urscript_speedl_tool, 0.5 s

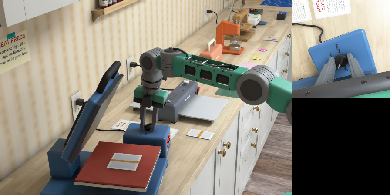R -18 746 1441, -10 99 8, 93 12 -34, 31. Camera 866, -1 40 92, 100 3 0

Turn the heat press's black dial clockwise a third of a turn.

speedl(in_tool([-0.001, -0.001, 0.001, 0.00, -0.01, 2.02]), a=5)
rq_move(255)
